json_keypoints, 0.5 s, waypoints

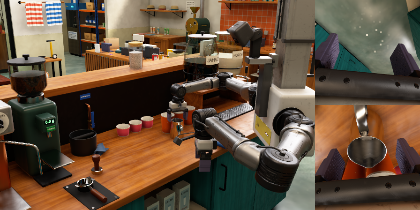R 438 -473 125, 0 0 -100, 94 34 0, 94. L 405 272 229, 0 0 -100, 0 -100 0, 94. Base. Camera 601 1377 815, -2 -95 -31, -100 2 1
{"right": {"points": [437.4, -473.3, 244.9, 384.0, -492.4, 124.8, 491.4, -454.2, 125.1]}, "left": {"points": [404.7, 272.2, 348.7, 404.8, 215.1, 228.8, 404.7, 329.1, 228.7]}, "base": [0.0, 0.0, 0.000]}

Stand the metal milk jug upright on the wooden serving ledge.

{"right": {"points": [437.7, -477.7, 194.5, 384.4, -497.0, 74.4, 491.8, -458.8, 74.6]}, "left": {"points": [404.9, 272.5, 348.8, 404.9, 215.4, 228.9, 404.8, 329.4, 228.8]}, "base": [0.0, 0.1, 0.000]}
